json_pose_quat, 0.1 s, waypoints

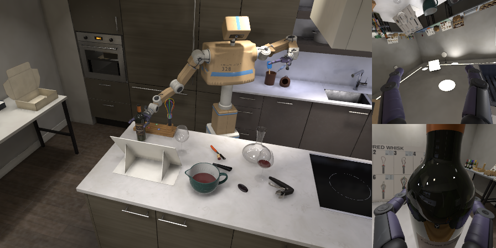R 302 -799 157, 80 -59 -9, -59 -81 0, 113, tips 0 -59 146, 0 70 144. L 328 245 560, 57 -82 -7, 81 54 20, 126, tips 0 75 146, 0 -74 147. Base. Camera 1957 -830 1190, -82 20 -53, 22 97 2
{"right": {"position": [0.302, -0.799, 0.157], "rotation": [0.210, 0.703, -0.230, 0.639], "gripper": 0.113, "thumb": [0.000, -0.059, 0.146], "index": [0.000, 0.070, 0.144]}, "left": {"position": [0.328, 0.245, 0.560], "rotation": [0.632, 0.403, 0.611, -0.255], "gripper": 0.126, "thumb": [0.000, 0.075, 0.146], "index": [0.000, -0.074, 0.147]}, "base": [0.000, 0.000, 0.000]}

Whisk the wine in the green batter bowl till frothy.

{"right": {"rotation": [0.205, 0.708, -0.230, 0.636], "gripper": 0.098, "thumb": [0.000, -0.058, 0.146], "index": [0.000, 0.058, 0.147]}}
